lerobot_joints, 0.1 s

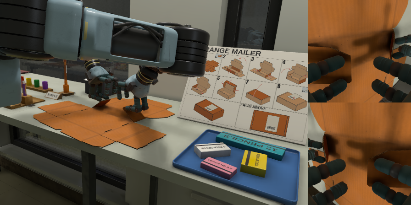R joints 81 39 -93 86 -69 53 -49, 533 -47 905, 4 61 -79, -5 -79 -61, 35, tips 19 -25 109, 19 26 111, -19 25 109, -19 -25 109. L joints 86 34 -99 78 -57 56 -64, 538 40 907, -4 -61 -79, -6 -79 61, 35, tips 19 24 109, 19 -26 111, -19 -25 110, -19 25 109. Torso joints 683. Base. Camera -158 -618 1174, 81 52 -27, 55 -83 5
{"right_j1.pos": 81.1, "right_j2.pos": 38.6, "right_j3.pos": -93.1, "right_j4.pos": 86.2, "right_j5.pos": -69.1, "right_j6.pos": 52.9, "right_j7.pos": -49.1, "right_grip.pos": 31, "right_thumb_x.pos": 18.6, "right_thumb_y.pos": -24.6, "right_thumb_z.pos": 109.3, "right_index_x.pos": 18.6, "right_index_y.pos": 26.2, "right_index_z.pos": 110.5, "right_middle_x.pos": -18.6, "right_middle_y.pos": 24.8, "right_middle_z.pos": 109.2, "right_ring_x.pos": -18.6, "right_ring_y.pos": -24.9, "right_ring_z.pos": 109.2, "left_j1.pos": 85.5, "left_j2.pos": 33.5, "left_j3.pos": -99.0, "left_j4.pos": 77.8, "left_j5.pos": -57.4, "left_j6.pos": 56.2, "left_j7.pos": -63.5, "left_grip.pos": 31, "left_thumb_x.pos": 18.6, "left_thumb_y.pos": 24.4, "left_thumb_z.pos": 109.1, "left_index_x.pos": 18.6, "left_index_y.pos": -26.4, "left_index_z.pos": 110.6, "left_middle_x.pos": -18.6, "left_middle_y.pos": -25.3, "left_middle_z.pos": 109.8, "left_ring_x.pos": -18.6, "left_ring_y.pos": 24.7, "left_ring_z.pos": 109.2, "t1.pos": 682.6, "forward.pos": 0.0, "left.pos": 0.0, "turn_left.pos": 0.0}

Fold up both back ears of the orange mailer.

{"right_j1.pos": 89.7, "right_j2.pos": 42.6, "right_j3.pos": -96.4, "right_j4.pos": 91.4, "right_j5.pos": -73.7, "right_j6.pos": 63.7, "right_j7.pos": -42.1, "right_grip.pos": 31, "right_thumb_x.pos": 18.6, "right_thumb_y.pos": -24.7, "right_thumb_z.pos": 109.3, "right_index_x.pos": 18.6, "right_index_y.pos": 25.2, "right_index_z.pos": 109.5, "right_middle_x.pos": -18.6, "right_middle_y.pos": 24.8, "right_middle_z.pos": 109.0, "right_ring_x.pos": -18.6, "right_ring_y.pos": -24.9, "right_ring_z.pos": 109.3, "left_j1.pos": 95.1, "left_j2.pos": 37.2, "left_j3.pos": -104.0, "left_j4.pos": 83.0, "left_j5.pos": -63.1, "left_j6.pos": 63.9, "left_j7.pos": -55.8, "left_grip.pos": 31, "left_thumb_x.pos": 18.6, "left_thumb_y.pos": 24.6, "left_thumb_z.pos": 109.2, "left_index_x.pos": 18.6, "left_index_y.pos": -25.4, "left_index_z.pos": 109.7, "left_middle_x.pos": -18.6, "left_middle_y.pos": -25.4, "left_middle_z.pos": 109.7, "left_ring_x.pos": -18.6, "left_ring_y.pos": 24.9, "left_ring_z.pos": 109.3, "t1.pos": 683.1, "forward.pos": -0.1, "left.pos": 0.1, "turn_left.pos": 0.0}
